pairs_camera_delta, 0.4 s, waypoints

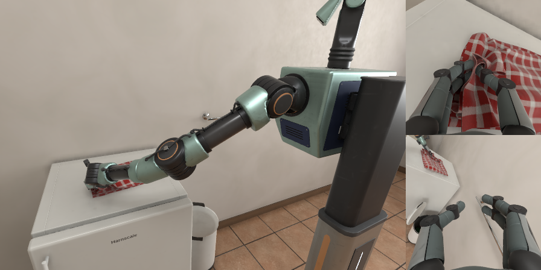R 364 -169 1200, -98 7 18, 1 -90 43, 30, tips 0 -24 145, 12 23 147, -12 23 146. L -462 200 952, -43 28 86, 75 -43 51, 0, tips 0 10 147, 12 -7 148, -12 -5 147. Camera 1419, 4 -93 -35

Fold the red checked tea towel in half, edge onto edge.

R: position x=+0 y=+0 z=+0 grip=+1 thumb thumb_x=+0 thumb_y=+0 thumb_z=+0 index index_x=+0 index_y=+1 index_z=-1 middle middle_x=+0 middle_y=+0 middle_z=+0 | L: position x=+4 y=-16 z=-3 rotation rx=-1.7 ry=-1.2 rz=+2.9 thumb thumb_x=+0 thumb_y=-36 thumb_z=-25 index index_x=+0 index_y=+29 index_z=-18 middle middle_x=+0 middle_y=+27 middle_z=-16
